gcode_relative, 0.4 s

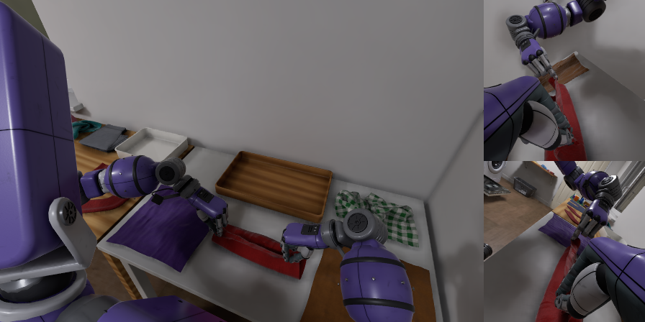R 448 -244 861, -6 22 -97, 1 97 22, 0, tips 13 37 123, 17 46 124, 6 45 63, -10 44 55. L 447 -38 861, -6 -22 -97, -1 97 -22, 0, tips 15 -40 125, 18 -52 126, 7 -45 63, -10 -43 56. Base. Camera 72 -302 1468, 71 34 -61, 41 -91 -3

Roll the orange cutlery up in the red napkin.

T1 G91 G1 X15.4 Y-1.4 Z2.1 A0.8 B1.2 C0.9 S0.0
T2 G91 G1 X15.9 Y0.8 Z2.4 A-1.1 B1.0 C-0.8 S0.1
